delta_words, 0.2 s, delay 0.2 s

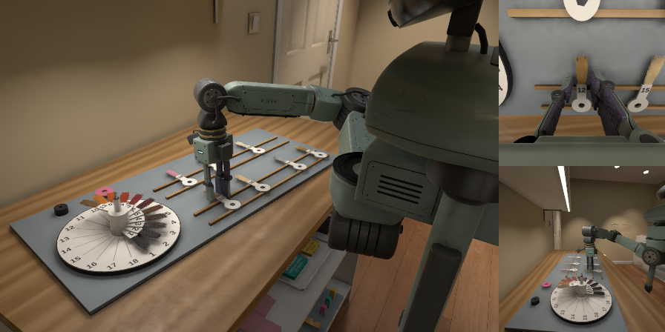R -66 482 806, 6 100 -5, 66 0 75, 30. Base. Camera 518, 1 45 89, 100 -3 0

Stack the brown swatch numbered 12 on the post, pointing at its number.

R down 1 close 13 B500500500
